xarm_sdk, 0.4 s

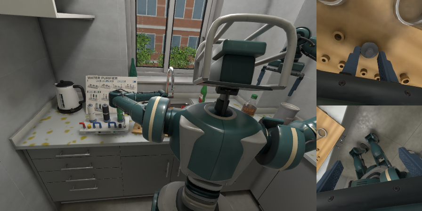R 281 -249 459, 0 0 -100, -48 -88 0, 110. L 441 272 49, 0 0 -100, 35 -94 0, 34. Base. Camera -428 116 686, 85 17 -50, 24 -97 7
right.set_servo_cartesian([281.1, -248.8, 459.5, -179.8, -0.1, -28.6])
right.set_gripper_position(850)
left.set_servo_cartesian([441.4, 271.8, 48.8, -179.9, -0.1, 20.4])
left.set_gripper_position(266)
base.move(0.0, 0.0, 0.0)

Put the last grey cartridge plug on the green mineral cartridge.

right.set_servo_cartesian([280.9, -248.9, 459.5, -179.7, -0.1, -28.6])
left.set_servo_cartesian([441.4, 271.8, 42.8, -179.9, -0.1, 20.4])
